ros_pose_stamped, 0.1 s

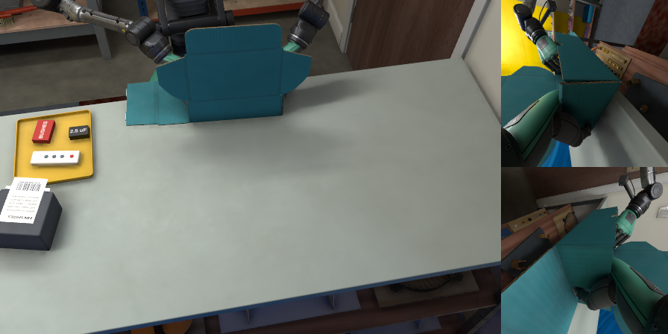R 533 -68 821, 69 -4 -72, 6 100 0, 0, tips 14 38 123, 21 52 126, 4 50 125, -13 48 122, -28 49 110. L 560 159 827, 67 -6 -74, 9 100 0, 9, tips 14 -35 122, 21 -59 124, 4 -60 124, -13 -61 122, -28 -61 109. Base. Camera 1480 -145 1885, -55 14 -82, 23 97 1
right_pose: {position: {x: 0.5325, y: -0.0685, z: 0.8213}, orientation: {x: 0.027, y: 0.927, z: -0.013, w: 0.374}}
right_gripper: {position: 0.0000}
right_thumb: {thumb_x: 0.0138, thumb_y: 0.0382, thumb_z: 0.1235}
right_index: {index_x: 0.0208, index_y: 0.0522, index_z: 0.1260}
right_middle: {middle_x: 0.0036, middle_y: 0.0504, middle_z: 0.1247}
right_ring: {ring_x: -0.0129, ring_y: 0.0475, ring_z: 0.1219}
right_little: {little_x: -0.0280, little_y: 0.0494, little_z: 0.1096}
left_pose: {position: {x: 0.5601, y: 0.1586, z: 0.8275}, orientation: {x: 0.043, y: 0.931, z: -0.016, w: 0.363}}
left_gripper: {position: 0.0092}
left_thumb: {thumb_x: 0.0143, thumb_y: -0.0353, thumb_z: 0.1222}
left_index: {index_x: 0.0208, index_y: -0.0594, index_z: 0.1236}
left_middle: {middle_x: 0.0037, middle_y: -0.0595, middle_z: 0.1236}
left_ring: {ring_x: -0.0128, ring_y: -0.0610, ring_z: 0.1218}
left_little: {little_x: -0.0279, little_y: -0.0606, little_z: 0.1091}
base: {forward: 0.0000, left: 0.0000, turn_left: 0.000}

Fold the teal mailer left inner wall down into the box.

right_pose: {position: {x: 0.5351, y: -0.0670, z: 0.8199}, orientation: {x: 0.027, y: 0.928, z: -0.014, w: 0.371}}
right_thumb: {thumb_x: 0.0152, thumb_y: 0.0511, thumb_z: 0.1192}
right_index: {index_x: 0.0196, index_y: 0.0419, index_z: 0.1215}
right_middle: {middle_x: 0.0039, middle_y: 0.0478, middle_z: 0.1234}
right_ring: {ring_x: -0.0124, ring_y: 0.0456, ring_z: 0.1210}
right_little: {little_x: -0.0279, little_y: 0.0494, little_z: 0.1096}
left_pose: {position: {x: 0.5627, y: 0.1599, z: 0.8255}, orientation: {x: 0.043, y: 0.930, z: -0.016, w: 0.364}}
left_gripper: {position: 0.0005}
left_thumb: {thumb_x: 0.0148, thumb_y: -0.0408, thumb_z: 0.1205}
left_index: {index_x: 0.0213, index_y: -0.0593, index_z: 0.1236}
left_middle: {middle_x: 0.0037, middle_y: -0.0605, middle_z: 0.1246}
left_ring: {ring_x: -0.0128, ring_y: -0.0609, ring_z: 0.1218}
left_little: {little_x: -0.0279, little_y: -0.0616, little_z: 0.1091}
base: {forward: -0.0001, left: -0.0001, turn_left: -0.001}
